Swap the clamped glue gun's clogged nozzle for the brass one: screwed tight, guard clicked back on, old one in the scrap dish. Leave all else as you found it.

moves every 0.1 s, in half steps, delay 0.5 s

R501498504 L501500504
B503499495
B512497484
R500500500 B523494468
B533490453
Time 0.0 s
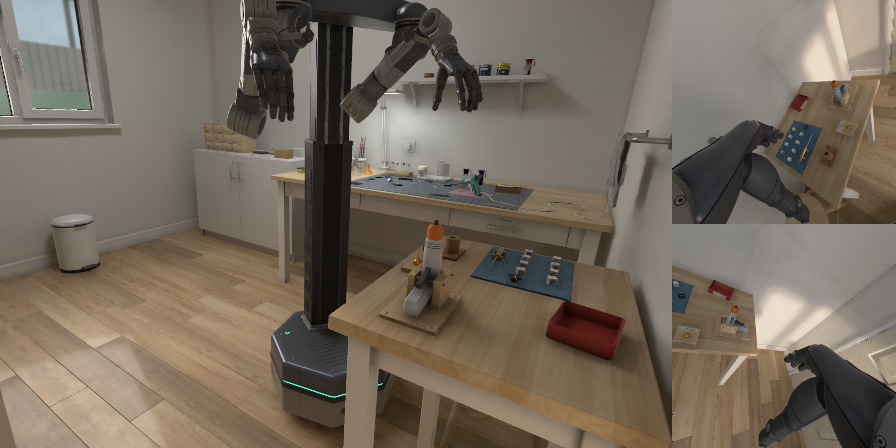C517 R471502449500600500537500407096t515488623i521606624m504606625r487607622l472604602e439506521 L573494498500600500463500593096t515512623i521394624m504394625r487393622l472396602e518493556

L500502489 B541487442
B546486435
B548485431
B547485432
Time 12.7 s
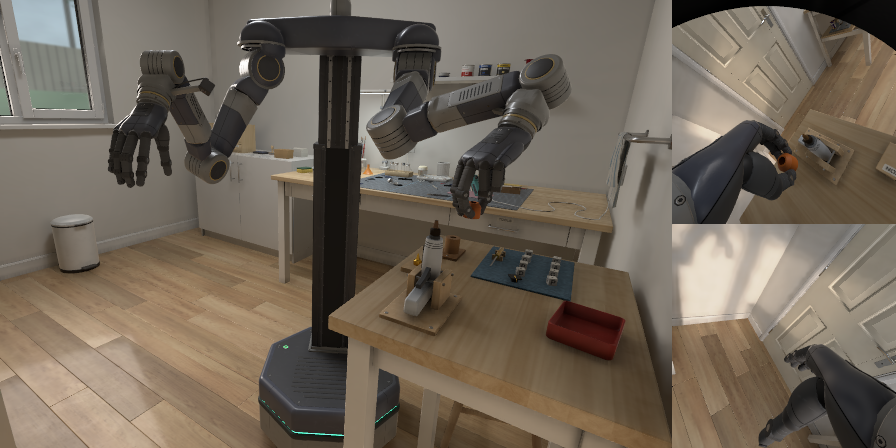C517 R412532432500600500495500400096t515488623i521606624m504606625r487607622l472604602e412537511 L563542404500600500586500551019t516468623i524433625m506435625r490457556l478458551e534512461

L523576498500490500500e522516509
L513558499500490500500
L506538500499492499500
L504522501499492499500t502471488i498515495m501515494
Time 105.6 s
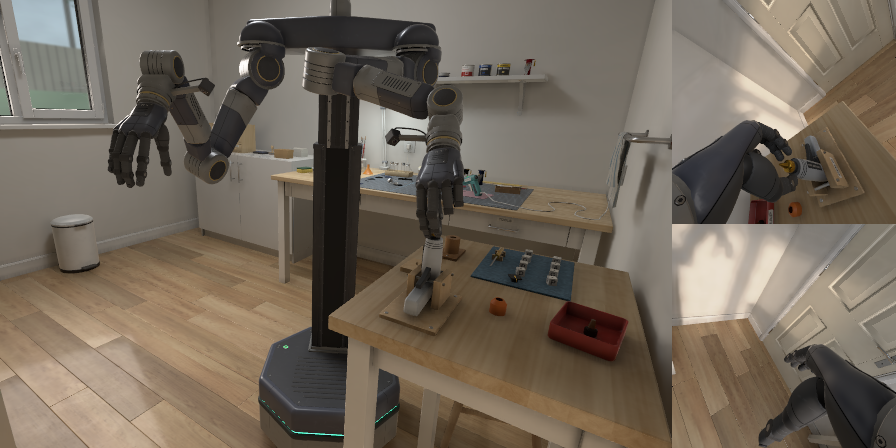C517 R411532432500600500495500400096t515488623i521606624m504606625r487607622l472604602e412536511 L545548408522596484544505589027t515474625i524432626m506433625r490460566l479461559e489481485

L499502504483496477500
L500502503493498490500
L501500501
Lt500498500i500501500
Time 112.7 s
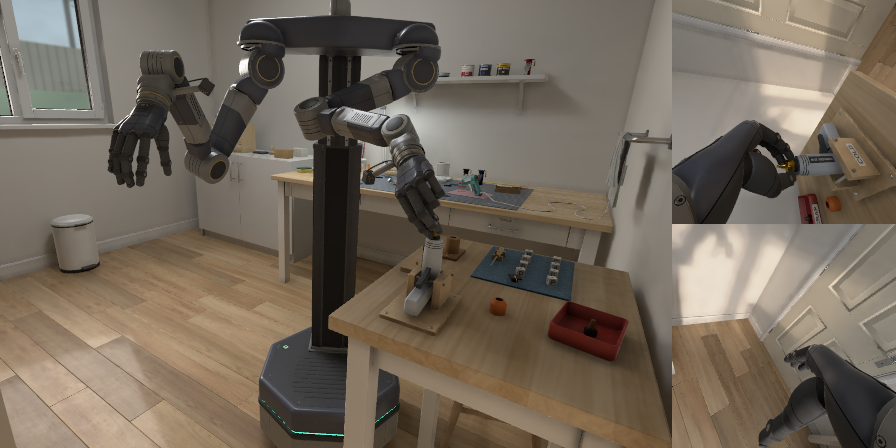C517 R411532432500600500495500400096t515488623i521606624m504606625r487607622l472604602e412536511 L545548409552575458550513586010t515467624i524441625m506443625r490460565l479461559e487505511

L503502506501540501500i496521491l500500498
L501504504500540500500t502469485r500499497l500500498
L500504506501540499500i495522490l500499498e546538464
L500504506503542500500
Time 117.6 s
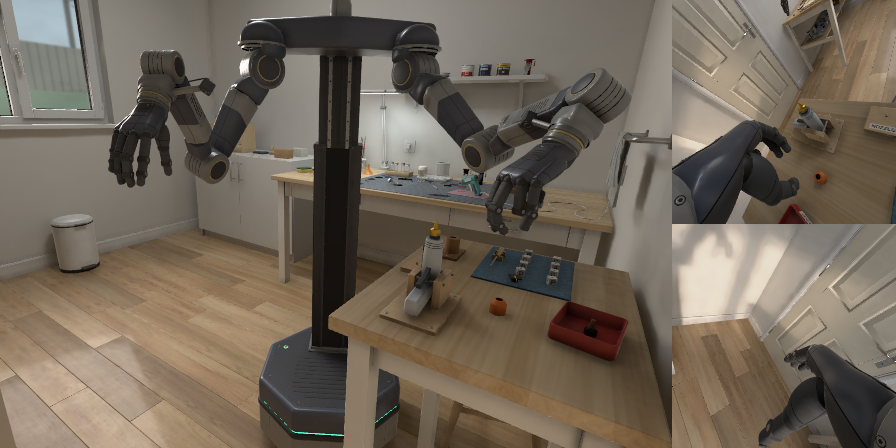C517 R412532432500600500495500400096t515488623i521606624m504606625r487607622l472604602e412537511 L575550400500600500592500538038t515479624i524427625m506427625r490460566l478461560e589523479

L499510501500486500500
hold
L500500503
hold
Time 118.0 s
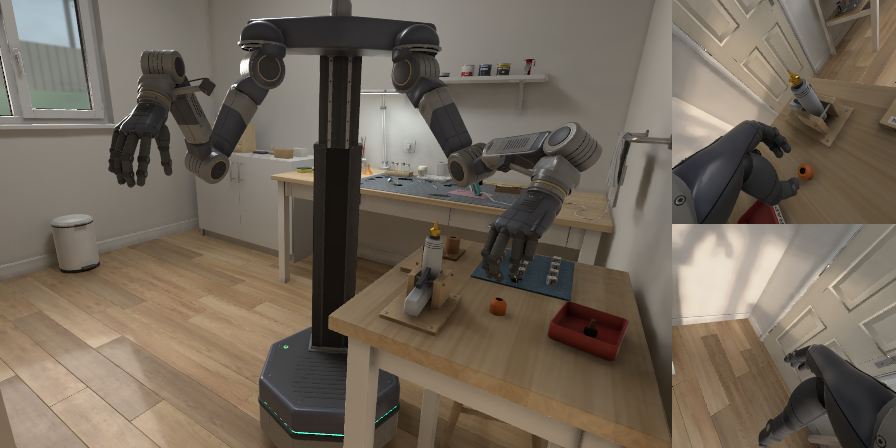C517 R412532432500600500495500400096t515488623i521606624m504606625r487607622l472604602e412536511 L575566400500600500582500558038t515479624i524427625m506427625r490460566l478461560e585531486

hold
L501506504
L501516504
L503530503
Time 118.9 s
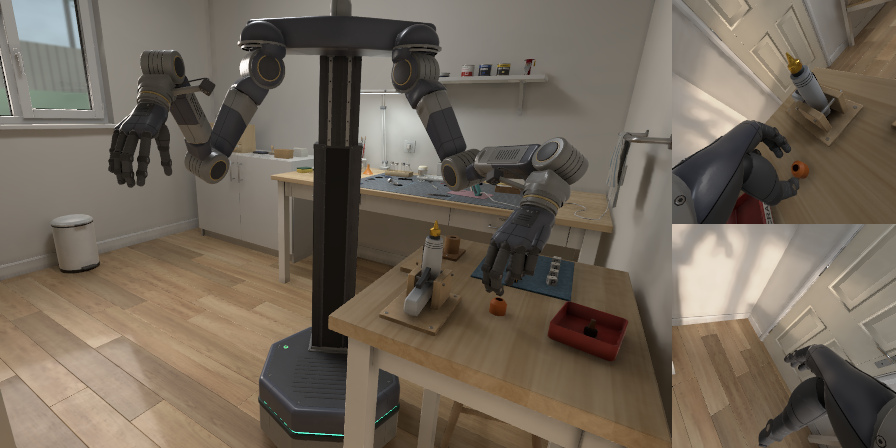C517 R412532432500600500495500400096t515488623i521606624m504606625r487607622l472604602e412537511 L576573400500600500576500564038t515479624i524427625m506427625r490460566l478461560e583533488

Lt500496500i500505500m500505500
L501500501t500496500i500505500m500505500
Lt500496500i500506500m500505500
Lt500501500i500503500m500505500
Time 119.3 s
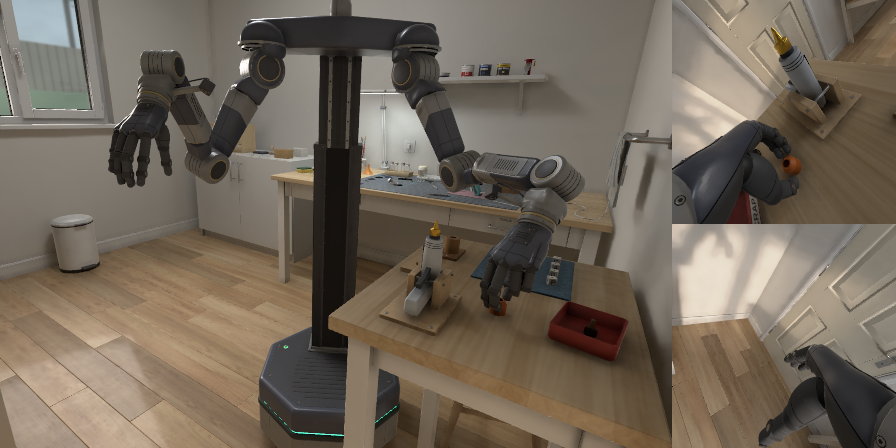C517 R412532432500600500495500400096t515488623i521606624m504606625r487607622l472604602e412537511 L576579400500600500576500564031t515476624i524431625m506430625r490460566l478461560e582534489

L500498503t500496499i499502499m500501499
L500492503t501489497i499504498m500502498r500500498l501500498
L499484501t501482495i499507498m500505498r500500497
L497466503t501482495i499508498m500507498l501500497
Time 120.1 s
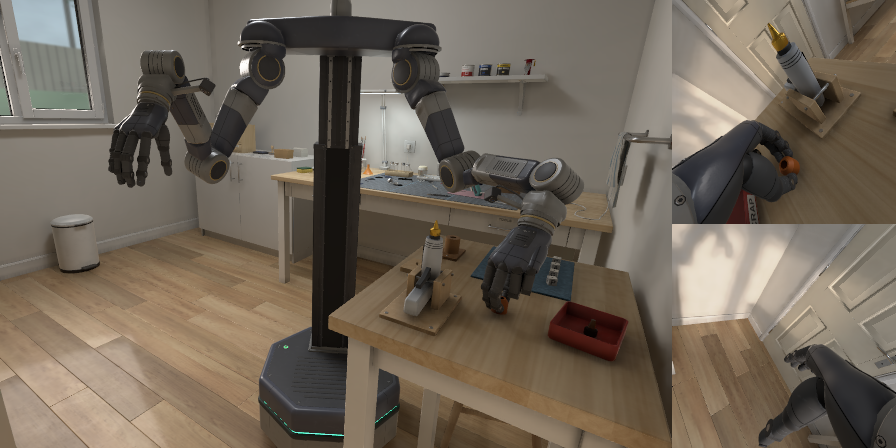C517 R412532432500600500495500400096t515488623i521606624m504606625r487607622l472604602e412537511 L576578400500600500576500564020t515471624i524436625m506436625r491460564l479461558e582534489

L462404512l500500498
L460404514r500499497l500500498
L459410512
L456424512l500499499
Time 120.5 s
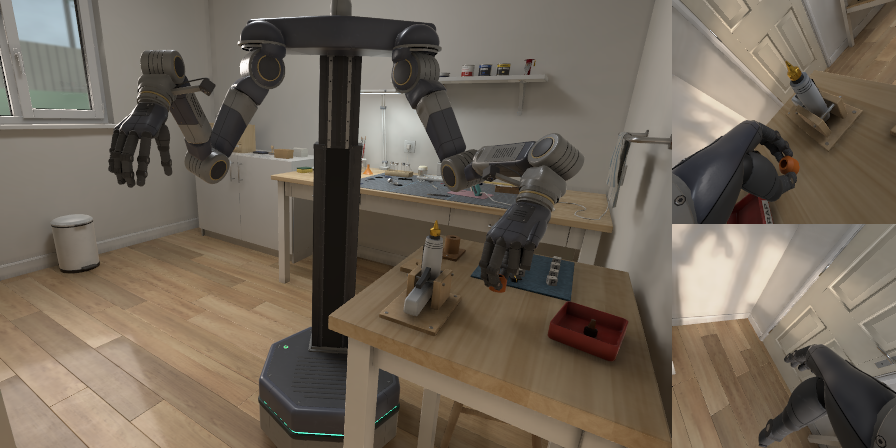C517 R412532432500600500495500400096t515488623i521606624m504606625r487607622l472604602e412536511 L573567401500600500577500564019t515471624i524437625m506436625r491460561l479461555e583533489

L450444515
L442468518r499499499l500499499
L437488519
L449504516
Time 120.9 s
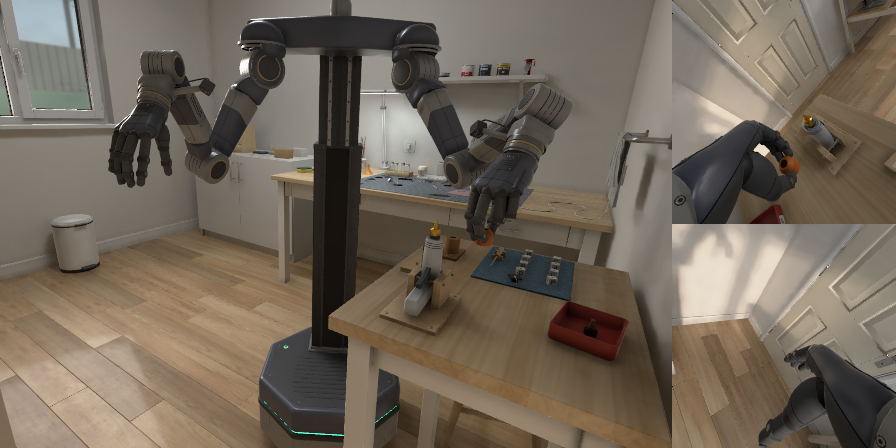C517 R412532432500600500495500400096t515488623i521606624m504606625r487607622l472604602e412536511 L564546403500600499577500564019t515471624i524437625m506436625r490460558l479461553e584531486

L463512511t502484495r500498499l500499499
L479512507
L493510504
hold
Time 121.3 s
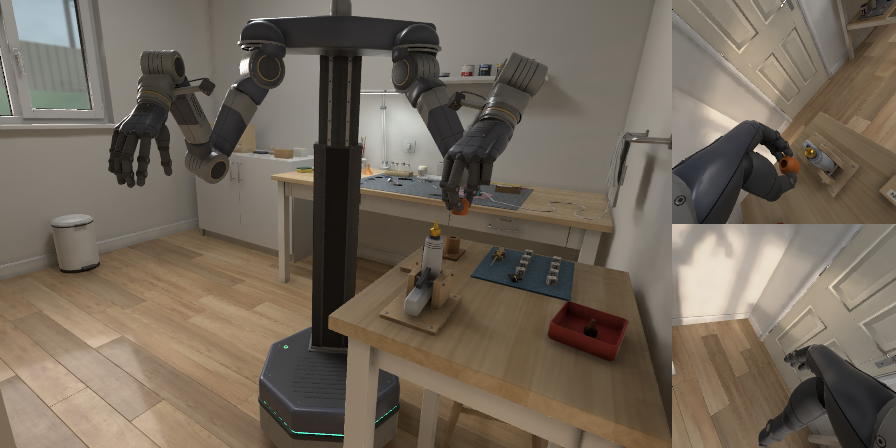C517 R412532432500600500495500400096t515488623i521606624m504606625r487607622l472604602e412536511 L553536406500600500577500564019t515471624i524437625m506436625r490459557l478460552e582529482

hold
hold
L501506501
L501514501e506502506
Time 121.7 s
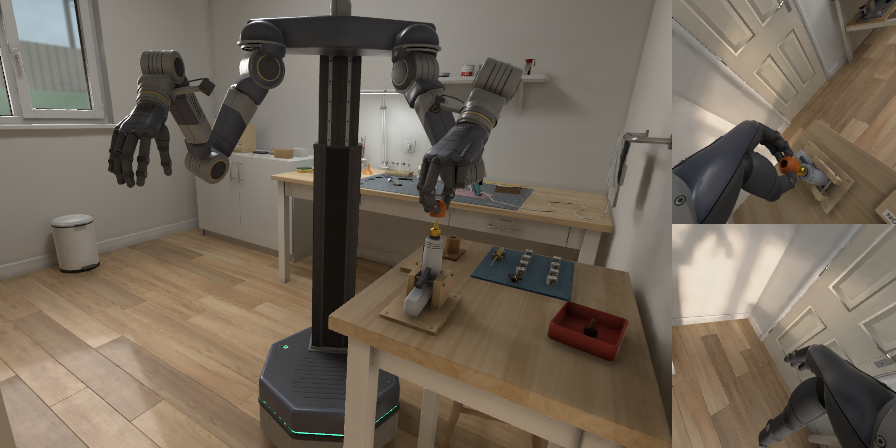C517 R412532432500600500495500400096t515488623i521606624m504606625r487607622l472604602e412536511 L545538408500600500577500564019t516471624i524437625m506436625r490457556l478458551e579532483

L500524503
L500528503
L501528501
L501526501
L500520503
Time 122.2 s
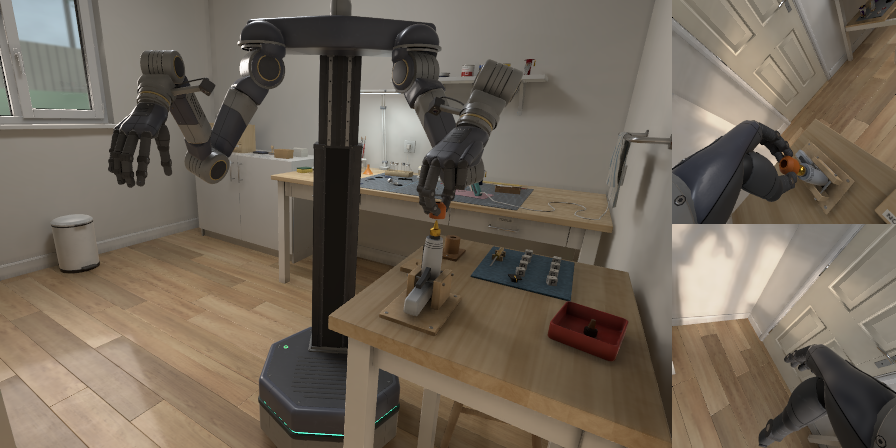C517 R412532432500600500495500400096t515488623i521606624m504606625r487607622l472604602e412536511 L545539408500600500577500564019t516471624i524437625m506436625r490457556l478458551e579532484

L500512503t501488497i499507498m499506498
Lt500496499i500502499m500502499
L501500501500498500500t500501500i500499500m500499500
Lt500502500i500498500m501498500
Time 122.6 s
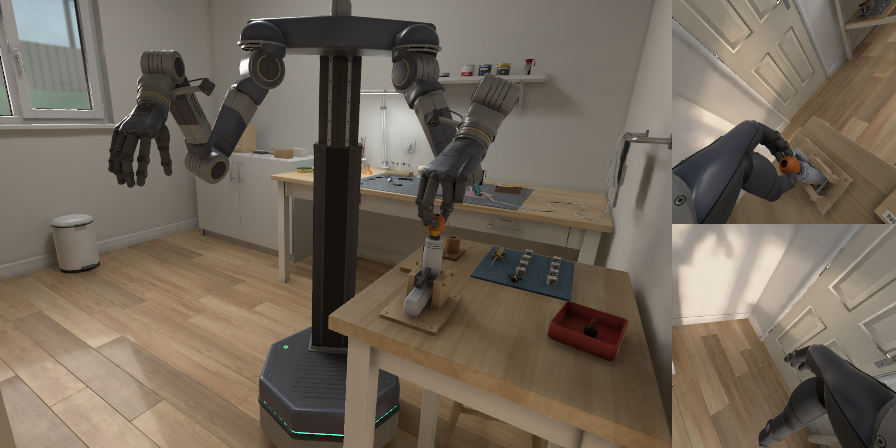C517 R412532432500600500495500400096t515488623i521606624m504606625r487607622l472604602e412536511 L546545408500600500577500564019t516471624i524437625m506436625r490457556l478458551e578534487

Lt500503500i500497500m500497500
L500490503i500497500m500497500
L501480504t500495500i499505500m500504500r500503510l501502509
L503472503t500489500i499505500m500510500
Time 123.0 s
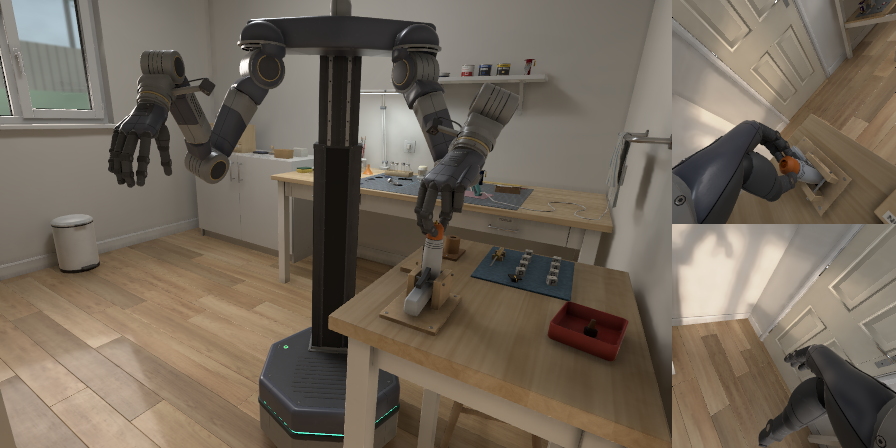C517 R412532432500600500495500400096t515488623i521606624m504606625r487607622l472604602e412536511 L545548408500600500576500564021t515472624i525436625m506436625r490457556l478458551e578535488

L501472501i499506500
L500482503t500496500i500505500m500502500l500500502
L500492503t500498499i500501500m500502499
Lt500492497i499504498m500505498r500500499l500500499
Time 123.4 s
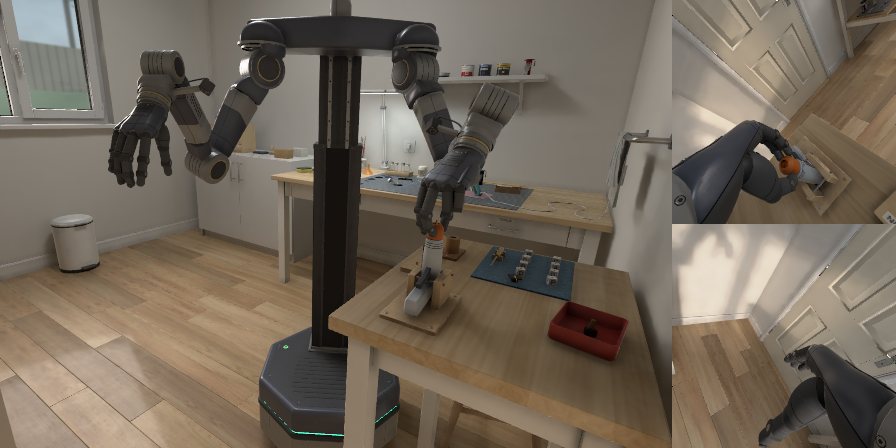C517 R412532432500600500495500400096t515488623i521606624m504606625r487607622l472604602e412536511 L545547408500600500576500565027t515475624i525433625m506433625r490457556l478459551e578535487

Lt500492497i499504498r500500497l500500497
Lt500502500i500500501m500499500r500500501l501500500
Lt500499500i500501500m499500500r500500501l501500500
Lt501493498i500504499m499503499r500499498l500500498
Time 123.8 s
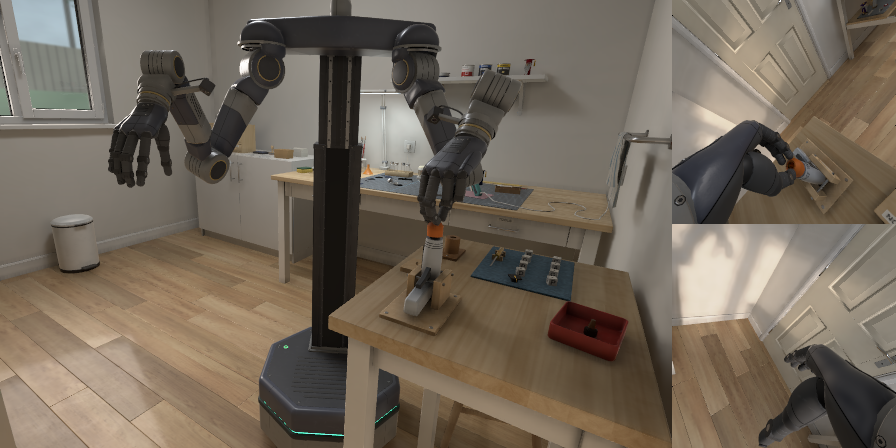C517 R412532432500600500495500400096t515488623i521606624m504606625r487607622l472604602e412536511 L546542408500600500576500565010t515466624i524440626m507441625r490460565l479461559e579533485

Lt501488496i499507497m500506497r500500497l500500497
L501500501t501487495i499507498m500507497r500500497
L501504501t499508503i501496501m500496502r500500503l500500503
L500508503t500506503i500498501m500497502r500500502l500500502
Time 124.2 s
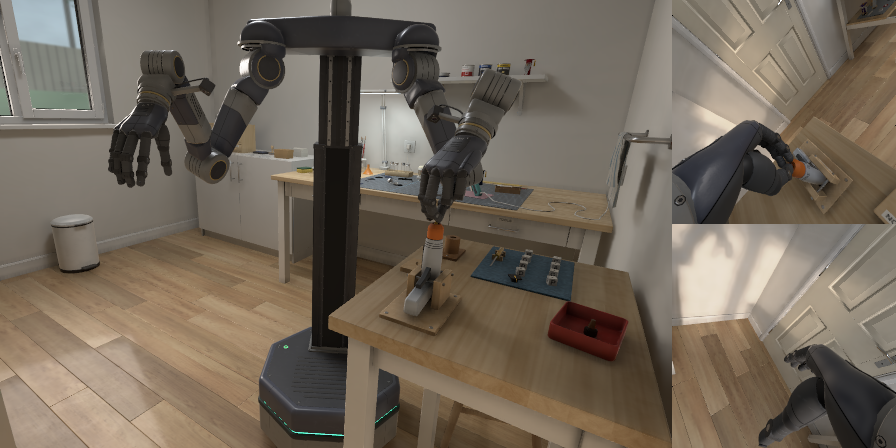C517 R412532432500600500495500400096t515488623i521606624m504606625r487607622l472604602e412536511 L546542408500600500576500565004t515461622i523443625m507443624r490460565l479461558e579533485

L500512503t499507503i500498501m500497502r500500503l500500503
L501512501t500498500i500502500m500502500r499500500l501500500
L503516503t500503501i500500501m500497502r500500501l500500501
L503522503r500500501
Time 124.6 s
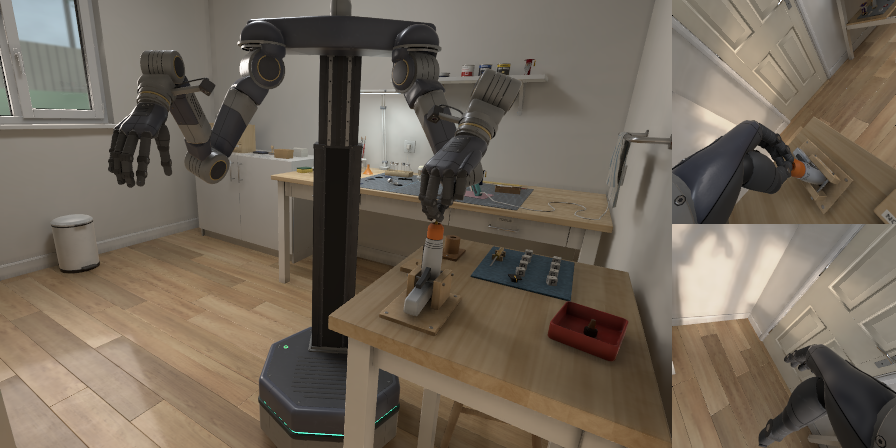C517 R412532432500600500495500400096t515488623i521606624m504606625r487607622l472604602e412536511 L546542408500600500576500565000t516455621i523446624m506447623r490460562l479461556e579533485

L503526503i500499500m501496503
L501530501t500504501m501495503
L501532501i501499500m501494504
Lt499504501
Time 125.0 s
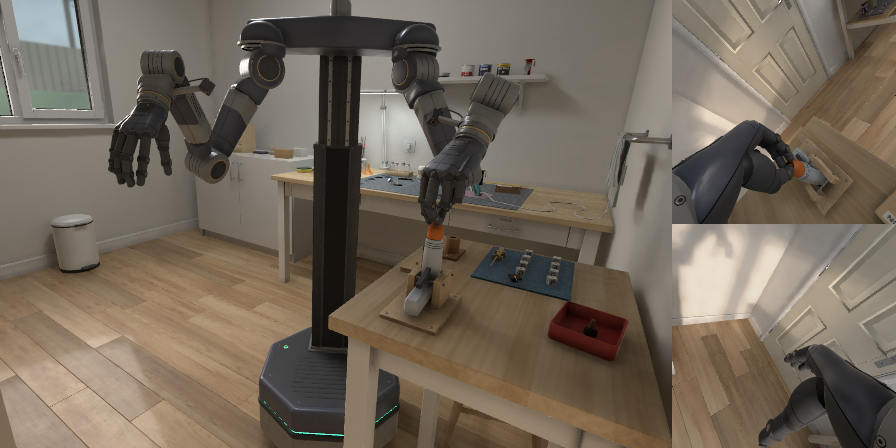C517 R411532432500600500495500400096t515488623i521606624m504606625r487607622l472604602e412536511 L545543408500600499576501565001t515461624i523445625m506446623r490460565l479461559e579534486

L501524504m501492505
L501516504t499510502i500495500m501486505
L503508503t499520501i500487500m500475504
L503502503t499523501m500472504
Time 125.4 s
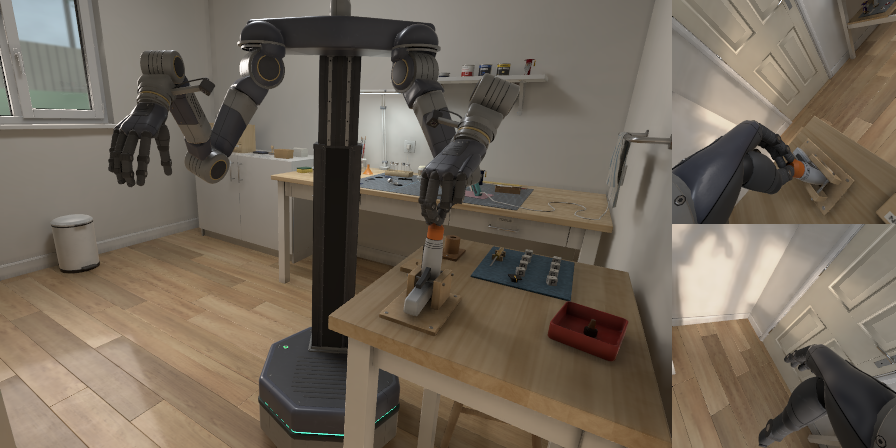C517 R411532432500600500495500400096t515488623i521606624m504606625r487607622l472604602e412536511 L546544408500600498576501565002t515462624i523444625m506447623r490460566l478461559e578534486

L501500504t500512500m500477503
Lt501500500m500501499
Lt501495500m500509499
Lm500509499
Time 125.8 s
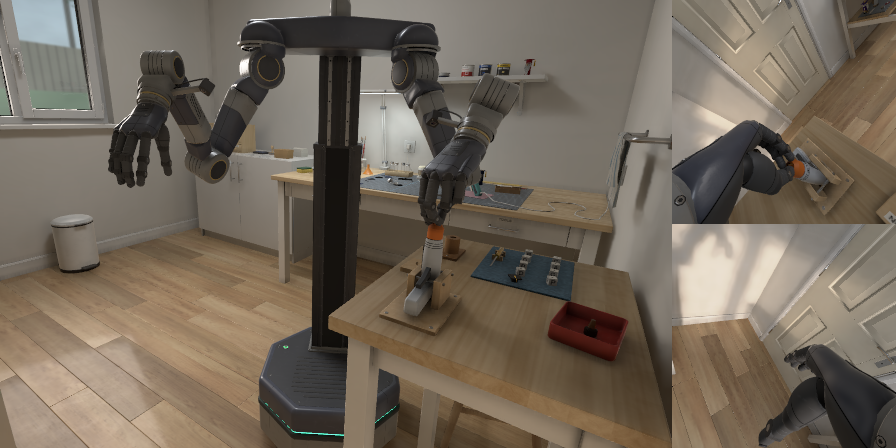C517 R411532432500600500495500400096t515488623i521606624m504606625r487607622l472604602e412536511 L545544408500600499576501565007t515464624i524440625m506444623r490460566l478461559e579534486

L500508503
L500518500t500495500i500505500m500505499
L500522500t500495500m500506500
L500518500t500494500i500506500m500506500
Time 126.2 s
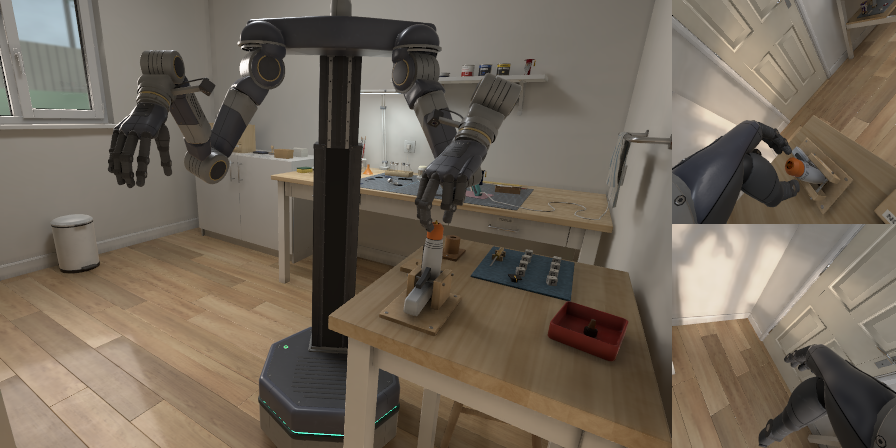C517 R412532432500600500495500400096t515488623i521606624m504606625r487607622l472604602e412536511 L546544408500600500576500565039t515480625i524430625m506423626r490460566l478461559e579534486

L500510503t500498500i499501500m500502500
L500504503t501483495i498509498m500507497r500500499l501500499
Lt503469488i498515495m499513494r500500497l501500497
Lt503468487i498516494m499514494
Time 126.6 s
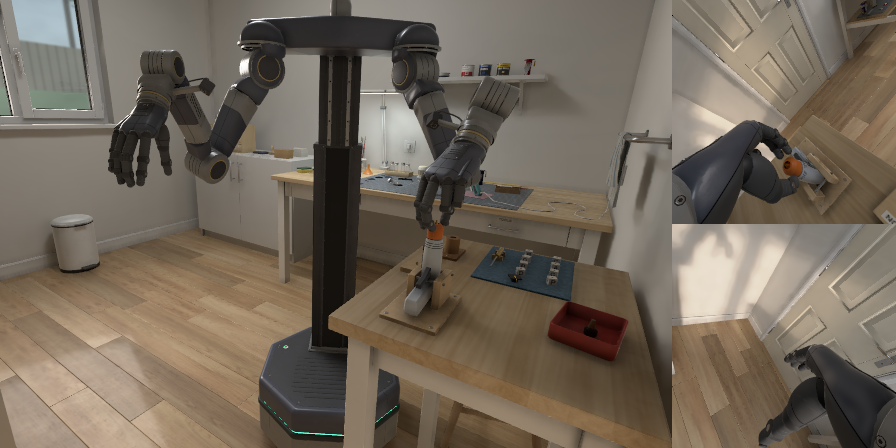C517 R412532432500600500495500400096t515488623i521606624m504606625r487607622l472604602e412536511 L546546408500600500576500565031t515476625i524431626m506430626r490460566l478461559e578535487

Li497517494m499514494r500500497l501500497
Lt503473490i497515495m500512495r500500497
Lt502480494i498511497m500508497l500500498
L501496501t502481494i499510497r500500497l500500498
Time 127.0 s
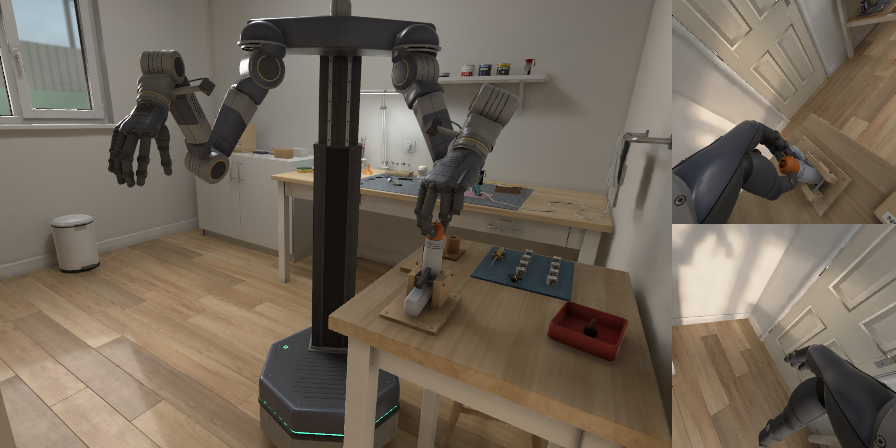C517 R412532432500600500495500400096t515488623i521606624m504606625r487607622l472604602e412536511 L545548408500600500576500565020t515471624i524436626m506436625r490460565l479461559e578535488

L501492501t501488497i499507498m500504499l500500498
Lt501490497i499506498m500503499r500499497l500499498
Lt501492498i499505499l500499498
Lm500503499
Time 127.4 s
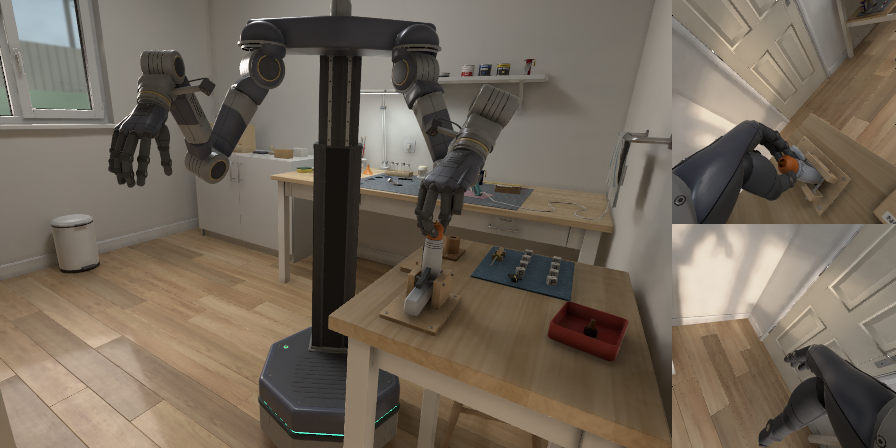C517 R412532432500600500495500400096t515488623i521606624m504606625r487607622l472604602e412536511 L545548408500600500576500565019t515470624i524437625m506436625r490460561l479461555e578535488

Lt501490498m500504499r500499499l500499499
Li499506498
L500502503r499499499l500499499
L500506503t501493498i499504499m500503499
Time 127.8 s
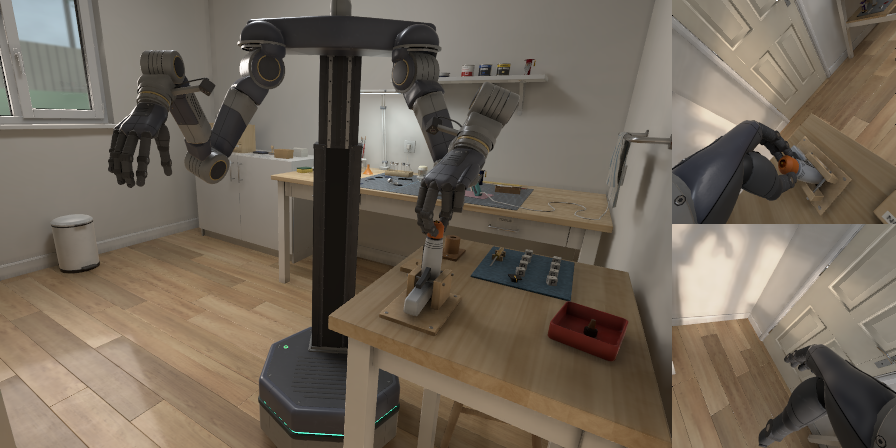C517 R412532432500600500495500400096t515488623i521606624m504606625r487607622l472604602e412536511 L545547408500600500576500565020t515471624i524436625m506435625r490460558l479460553e578535488

Lt500497500i500501500m500501500r501500500
L501500501500498500500t500501500i500499500m500499500r501500501l500501501
L501500501t500502500i500498500m500497500
L501498501t500503500i500496500m500496500
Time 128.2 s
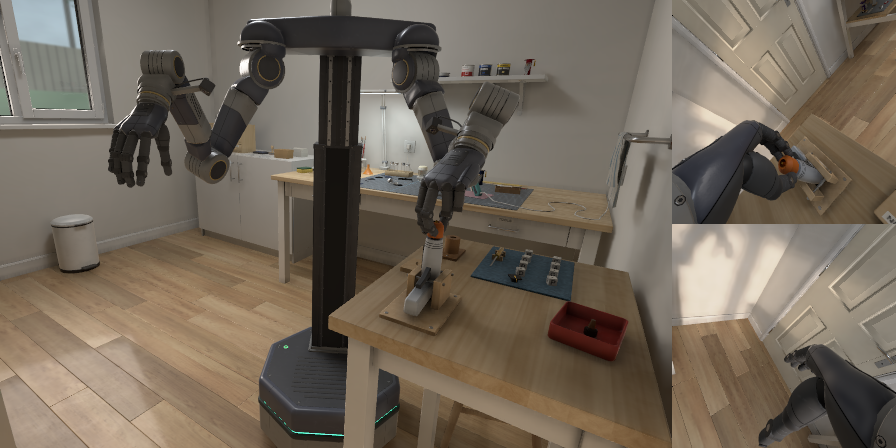C517 R412532432500600500495500400096t515488623i521606624m504606625r487607622l472604602e412536511 L545547408500600500576500565020t515471625i524436626m506435625r490459557l478459551e578535488

L501490501t500503500i500496500m500496500
L500478503t500493500i499506500m500505500r499501509l501502508
L500470503i499507500m500512500
L503470503i500507500
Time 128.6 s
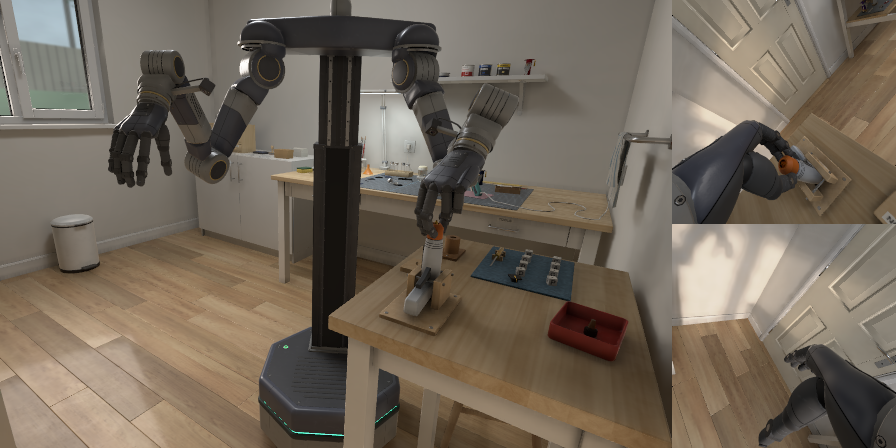C517 R412532432500600500495500400096t515488623i521606624m504606625r487607622l472604602e412536511 L545548408500600500575500566023t515473625i524435626m506434626r491458557l478459551e577535488

L503480503t500494499i500506499
Lt501493498i499505499m500502499r500500499l500499500
Lt500497500i500503500r500501500
Lt500496499i500502499m500503499
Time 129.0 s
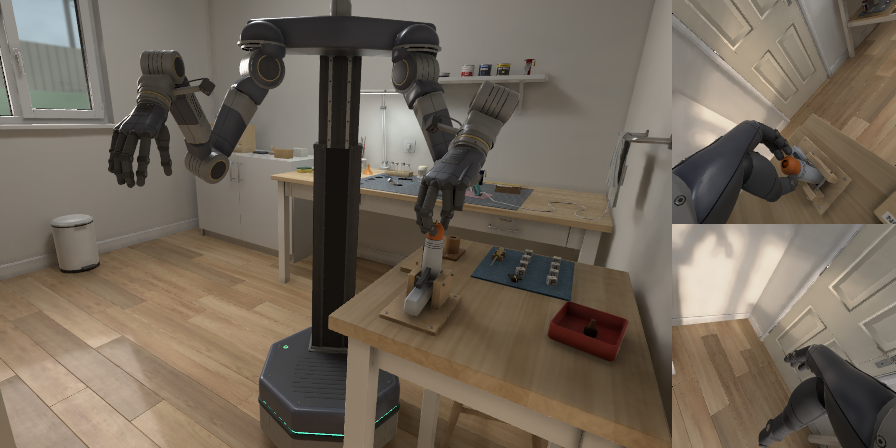C517 R412532432500600500495500400096t515488623i521606624m504606625r487607622l472604602e412536511 L545545408500600500575500566021t515471625i524436626m506435626r490460563l479461556e578534486

Lt501491497i499505498m500505498r500500497l500500497
Lt500501500i500499500m500499500r500499500l500501500
Lm500497501r500500501
hold
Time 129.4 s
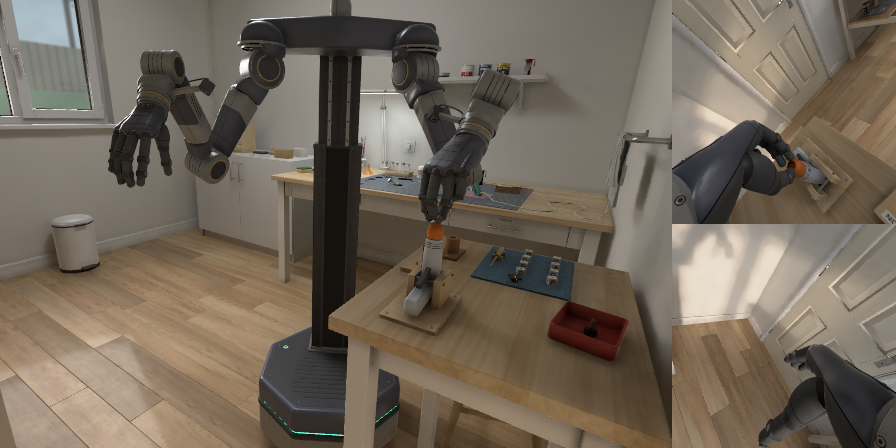C517 R412532432500600500495500400096t515488623i521606624m504606625r487607622l472604602e412536511 L546542408500600500575500566005t515463624i523443625m506443625r490459566l479461560e579533485

L500500503
L500504503l501499500
L500508503
L501512501
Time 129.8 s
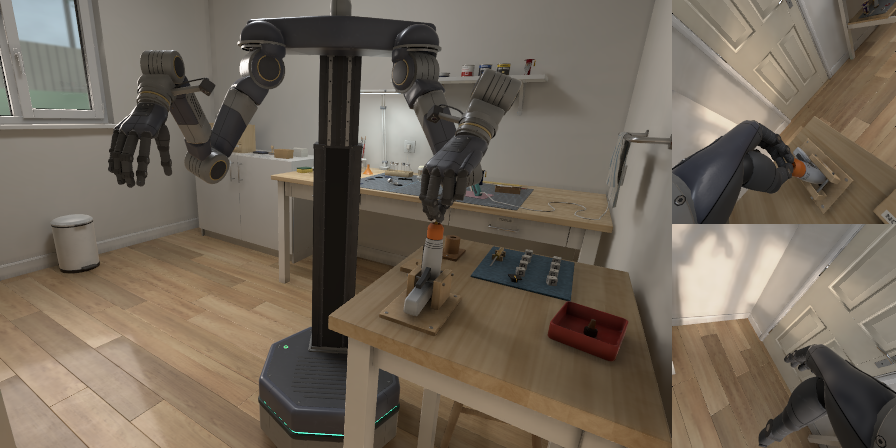C517 R412532432500600500495500400096t515488623i521606624m504606625r487607622l472604602e412536511 L546542408500600500575500566000t516460623i523445625m506445624r490460565l478461559e579533485

L501514501
L501520501
L503526503
L503528503m501497503
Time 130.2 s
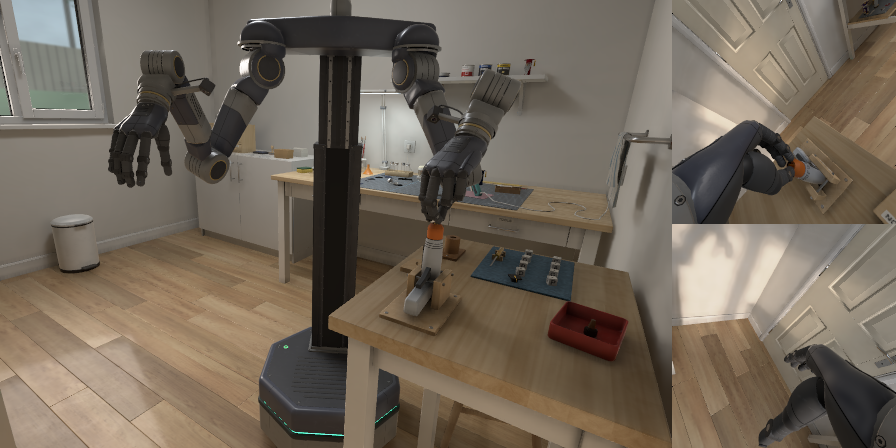C517 R412532432500600500495500400096t515488623i521606624m504606625r487607622l472604602e412536511 L546543408500600500575500566005t515463624i524443625m506443625r490460566l479461559e578534486

L503532503
L503534503m501496504
Lt500499501m501495505
L504526504m500495505
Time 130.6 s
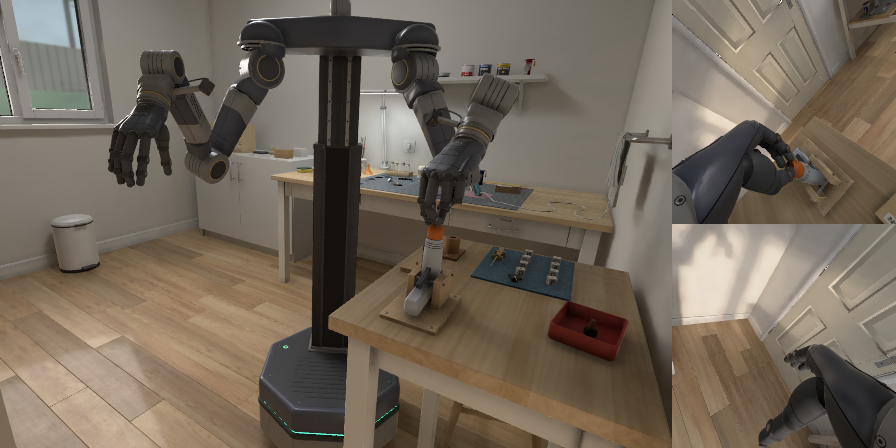C517 R411532432500600500495500400096t515488623i521606624m504606625r487607622l472604602e412536511 L545544408500600498576501566004t515464624i524443625m506445623r490460566l479461559e578534487

L504518504t500506501i500494500m500487506
L504508504t500517501i500487501m500477505
L504500504t500519500i500488500m500474504
L503498503t500512499m500473504
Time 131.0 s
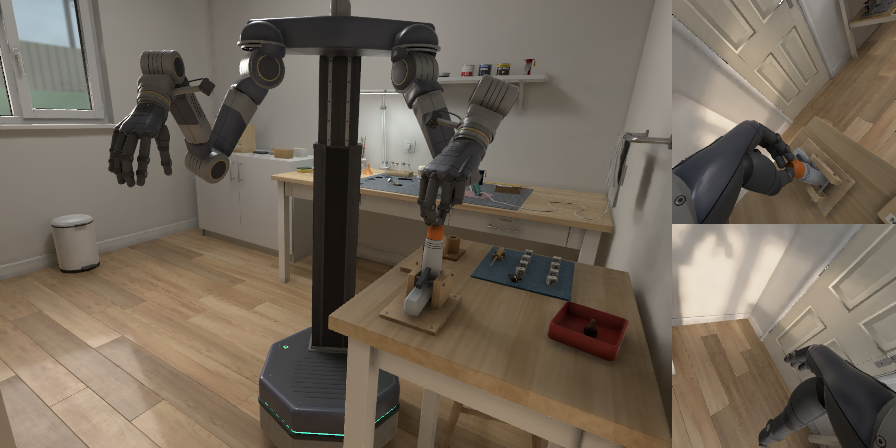C517 R411532432500600500495500400096t515488623i521606624m504606625r487607622l472604602e412536511 L545544408500600498575502566004t515463624i524443625m506446622r490460566l479461559e578534487

L500496503t500502499m500496499
Lt500497500m500508498
L500498503
L501508501m500505499
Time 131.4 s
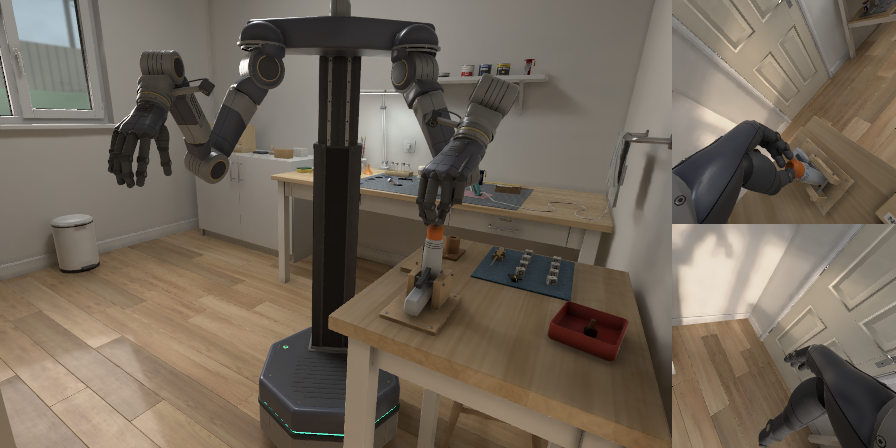C517 R411532432500600500495500400096t515488623i521606624m504606625r487607622l472604602e412537511 L545544408500600499576500566014t515469625i524437625m506443623r490460566l479461559e578534486

L500518500t500496500i500503500m500504500
L500522500t500495500i500504500m500505500
L499520501t500495500i500504500m500505500
L500510503t500495500i500504500m500506500
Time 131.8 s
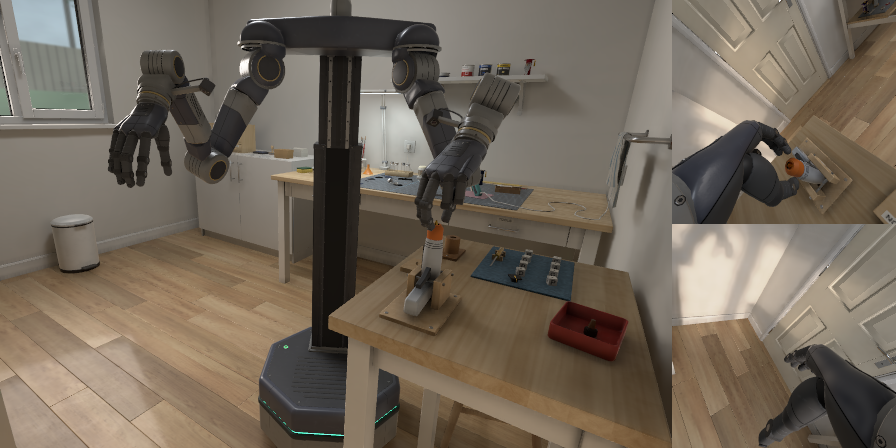C517 R412532432500600500495500400096t515488623i521606624m504606625r487607622l472604602e412536511 L546544408500600500575500566035t515478624i524430625m506426626r490460566l479461559e578534486

L500502503t500495499i500501500m500502499
Lt502480493i499508497m500508496r500500498l500500498
Lt504466485i498516494m499515492r500500497
Lt504463482i498517493m499517492r500500497l500500497
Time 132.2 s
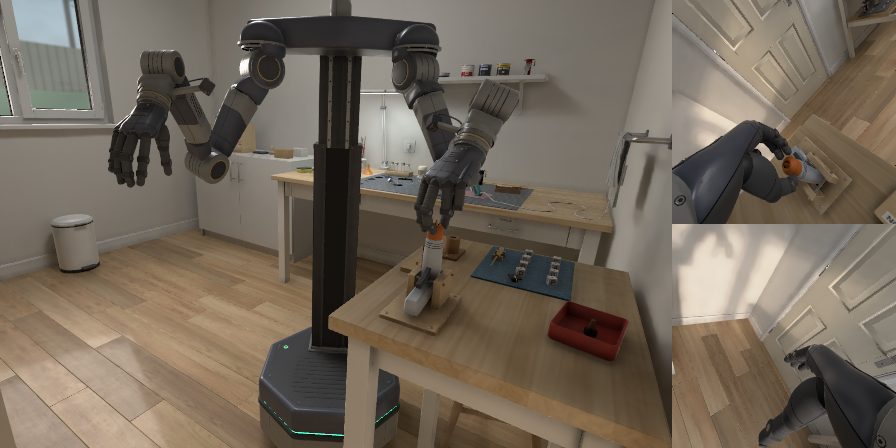C517 R412532432500600500495500400096t515488623i521606624m504606625r487607622l472604602e412536511 L546548408500600500575500566026t515473625i524433625m506432626r490460566l479461559e577535488

Lt505462482i497519493m499518492r500500497
Lt505463482r500500497l501499498
L499494501t504465483i497517494m500517493r500500497l501499498
L500492500t504468486i498515495m500514494r500500497l500499498
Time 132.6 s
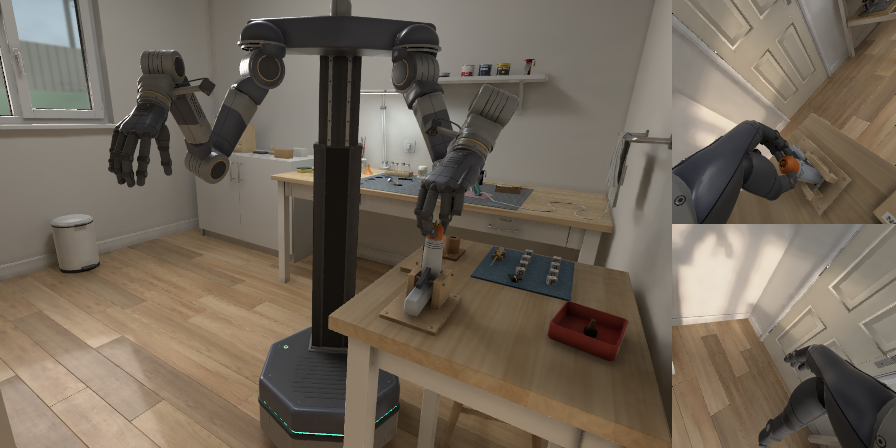C517 R412532432500600500495500400096t515488623i521606624m504606625r487607622l472604602e412536511 L546549408500600500575500566020t515470624i524436625m506436624r490460565l479461558e577536488

Lt503473489i498513496m500513495l500500498
Lt502477492i498511497m500511496r500499497l500500498
Lt502480493i498509497m501509496l500499498
Lt501483495i498508498m501507497
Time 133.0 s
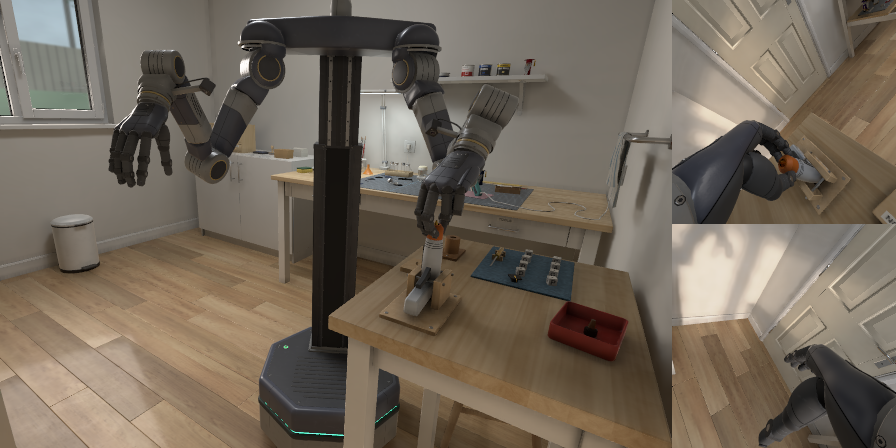C517 R412532432500600500495500400096t515488623i521606624m504606625r487607622l472604602e412536511 L546549408500600500575500566018t515469624i524436624m505437624r490460561l479460555e577536488

Lt501488496i499505498m500505498
L499496501t500495499i500502500m499502500l500501500
L499500501t500500499i500499500m499499500r500500501l500501501
Lt500501500i500498500m500498500
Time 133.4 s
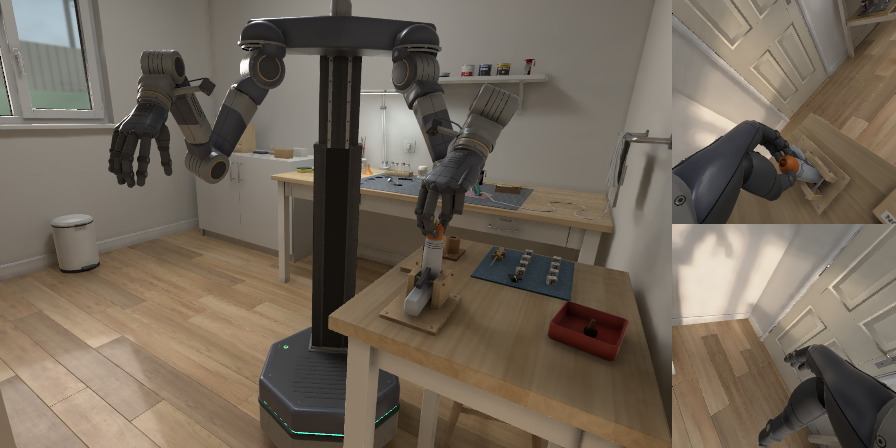C517 R412532432500600500495500400096t515488623i521606624m504606625r487607622l472604602e412536511 L546548408500600500576500566019t515470624i524436625m505436625r490460558l479459553e577536488

Lt500502500i500496500m500496500
L501494501500498500500t500503500i500495500m500495500
L501488501500494500500t500512499i500488500m500489500r500500502l500500502
L500478503500490500500t500519500i500481500m500482500l500500503
L500466506500486500500t500523500i500476500m501477500r500500504l500500503e509492492
L501448510500484500500t500524500i500475500m501475500r500500504l500500503
